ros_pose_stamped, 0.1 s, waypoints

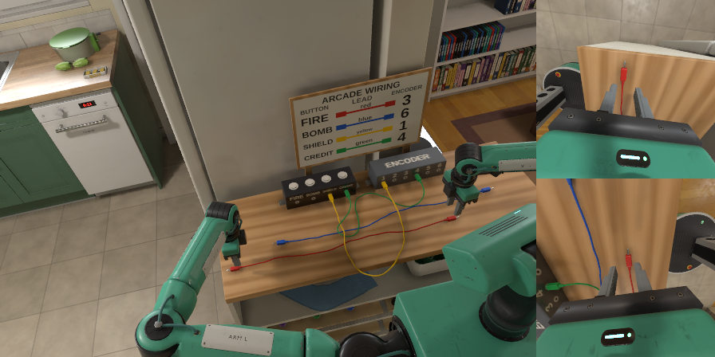R 533 -214 57, 1 1 -100, -100 -8 -1, 32. L 531 483 58, 0 0 -100, 100 -7 0, 32. Base. Camera -211 376 1130, 70 -3 -72, -18 -98 -13
right_pose: {position: {x: 0.5328, y: -0.2143, z: 0.0574}, orientation: {x: -0.736, y: 0.677, z: -0.001, w: 0.004}}
right_gripper: {position: 0.0319}
left_pose: {position: {x: 0.5309, y: 0.4827, z: 0.0582}, orientation: {x: 0.733, y: 0.680, z: 0.000, w: 0.003}}
left_gripper: {position: 0.0319}
base: {forward: 0.0000, left: 0.0000, turn_left: 0.000}

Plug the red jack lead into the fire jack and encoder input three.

right_pose: {position: {x: 0.5260, y: -0.2157, z: 0.0539}, orientation: {x: -0.715, y: 0.699, z: -0.001, w: 0.004}}
left_pose: {position: {x: 0.5237, y: 0.5034, z: 0.0534}, orientation: {x: 0.712, y: 0.702, z: 0.001, w: -0.001}}
base: {forward: -0.0002, left: -0.0001, turn_left: 0.000}
